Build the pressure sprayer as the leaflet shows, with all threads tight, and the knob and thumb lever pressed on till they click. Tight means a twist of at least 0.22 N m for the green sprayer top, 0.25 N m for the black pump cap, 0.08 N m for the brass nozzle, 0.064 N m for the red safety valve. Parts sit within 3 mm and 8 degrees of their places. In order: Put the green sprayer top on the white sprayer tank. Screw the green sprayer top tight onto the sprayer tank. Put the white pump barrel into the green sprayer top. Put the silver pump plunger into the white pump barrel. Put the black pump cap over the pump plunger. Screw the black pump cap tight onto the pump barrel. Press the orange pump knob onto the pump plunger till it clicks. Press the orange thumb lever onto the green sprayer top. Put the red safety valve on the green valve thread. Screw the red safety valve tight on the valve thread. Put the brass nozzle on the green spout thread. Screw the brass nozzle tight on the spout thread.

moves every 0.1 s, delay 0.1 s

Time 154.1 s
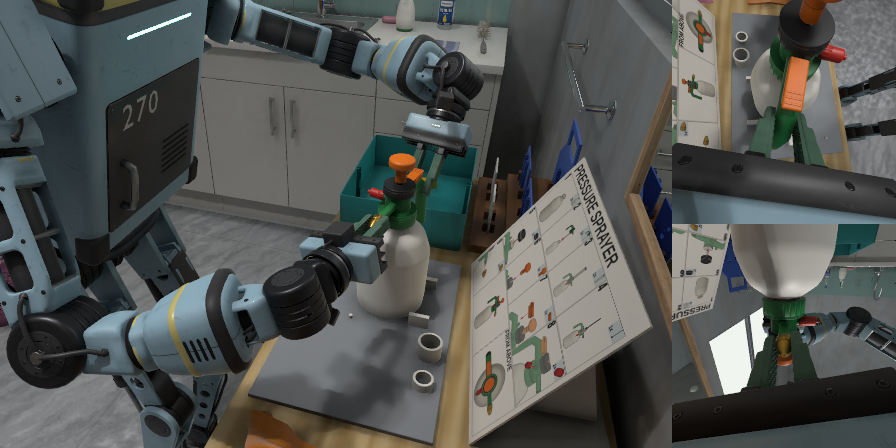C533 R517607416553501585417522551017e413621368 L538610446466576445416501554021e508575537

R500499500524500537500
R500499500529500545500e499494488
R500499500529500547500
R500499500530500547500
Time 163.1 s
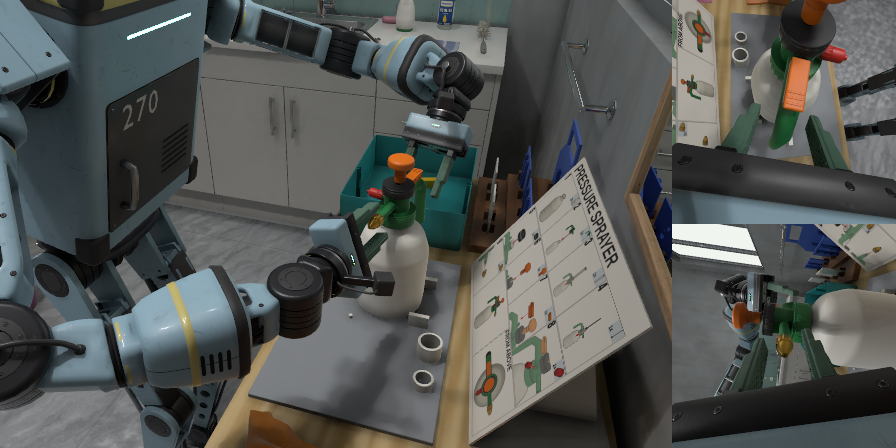C533 R517606416554501584528594481041e418598339 L538610446465576445416500554054e508575536

R495500494 L503494504
R488499482 L507483512
R482498472 L511473518
R480496468 L512468520
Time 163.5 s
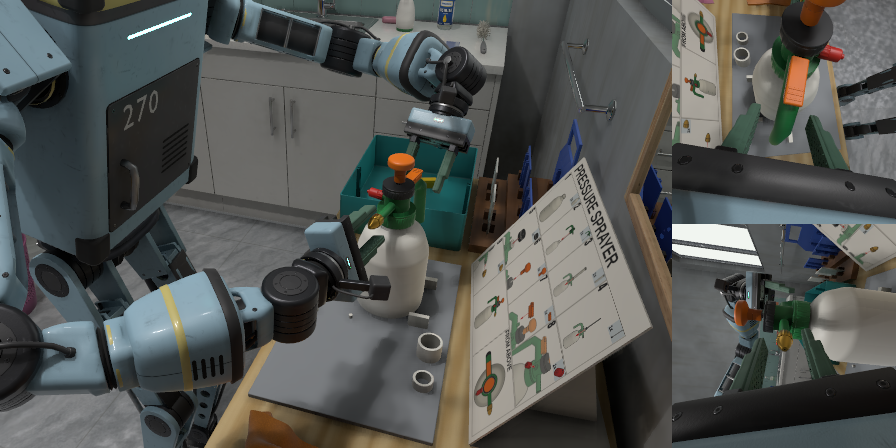C533 R515606412554501584528594481041e414597338 L539607449465576445416500554054e508574538

R478494466 L513465521
R477491463 L514461522
R481491470 L511468517
R491495486 L505484508
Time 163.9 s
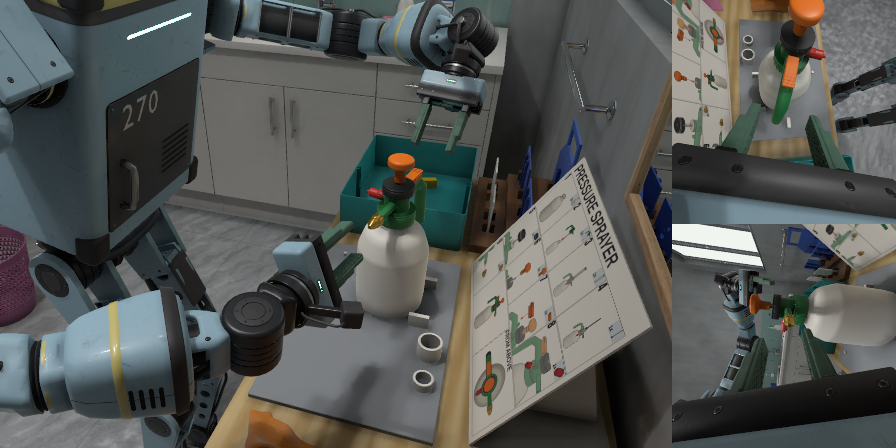C533 R505603397554501584528594481041e402592331 L545592458465576445416500554054e509566541

L501497502500500500500
hold
R500500500
hold
